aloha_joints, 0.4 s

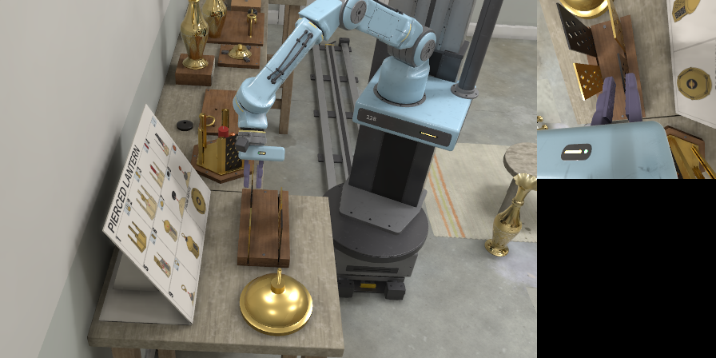R joints 22 55 2 70 -124 -41 -68, 766 -184 140, 55 25 -79, 41 -91 0, 16. Torso joints 495. Base. Camera 1686 245 986, -71 -30 -63, -43 90 6
[0.385, 0.965, 0.030, 1.216, -2.172, -0.724, -1.187, 0.22, 0.495, 0.000, 0.000, 0.000]

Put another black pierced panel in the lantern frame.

[0.372, 1.010, 0.036, 1.201, -2.162, -0.687, -1.217, 0.22, 0.495, 0.000, 0.000, 0.000]
